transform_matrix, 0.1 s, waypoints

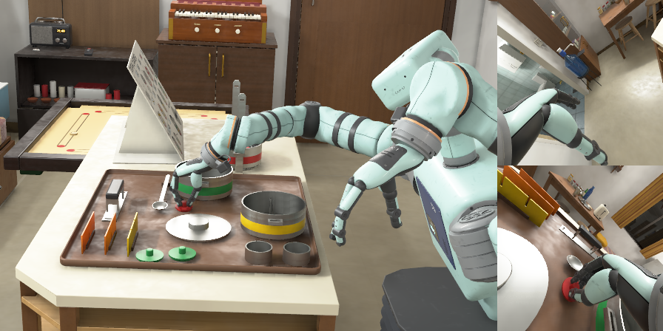R 664 -235 25, 7 -1 -100, 97 -25 7, 6, tips 12 30 104, 20 49 106, 5 49 105. L 387 430 267, 0 0 -100, -87 -50 0, 81, tips 13 10 103, 18 -89 104, 3 -90 105. Base. Camera 574 1281 640, -3 -94 -33, -100 2 5
right matrix: 0.247 0.967 0.067 0.664 0.969 -0.246 -0.013 -0.235 0.004 0.068 -0.998 0.025; gripper: 0.006; thumb: 0.012 0.030 0.104; index: 0.020 0.049 0.106; middle: 0.005 0.049 0.105
left matrix: 0.501 -0.865 0.002 0.387 -0.865 -0.501 0.004 0.430 -0.002 -0.003 -1.000 0.267; gripper: 0.081; thumb: 0.013 0.010 0.103; index: 0.018 -0.089 0.104; middle: 0.003 -0.090 0.105
base: 0.000 0.000 0.000

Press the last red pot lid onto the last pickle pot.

right matrix: 0.241 0.968 0.071 0.664 0.971 -0.240 -0.021 -0.235 -0.003 0.074 -0.997 0.043; gripper: 0.000; thumb: 0.014 0.043 0.100; index: 0.019 0.041 0.103; middle: 0.005 0.043 0.102
left matrix: 0.491 -0.871 0.002 0.387 -0.871 -0.491 0.000 0.430 0.001 -0.001 -1.000 0.267
